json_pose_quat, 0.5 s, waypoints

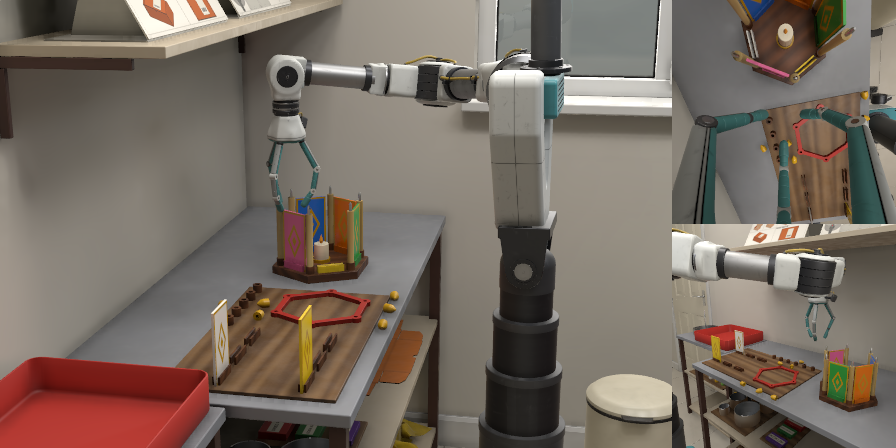R 577 -316 206, 1 -1 -100, -80 61 -1, 56, tips 0 -34 199, 30 17 200, -30 17 200. Base. Camera -195 1854 793, 28 -92 -27, -96 -29 -1
{"arm": {"position": [0.577, -0.316, 0.206], "rotation": [0.000, 0.444, -0.896, 0.008], "gripper": 0.056, "thumb": [0.000, -0.034, 0.199], "index": [0.030, 0.017, 0.200], "middle": [-0.030, 0.017, 0.200]}, "base": [0.000, 0.000, 0.000]}

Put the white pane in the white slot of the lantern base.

{"arm": {"position": [0.557, -0.115, 0.197], "rotation": [0.001, 0.561, -0.828, 0.005], "index": [0.029, 0.017, 0.200]}}
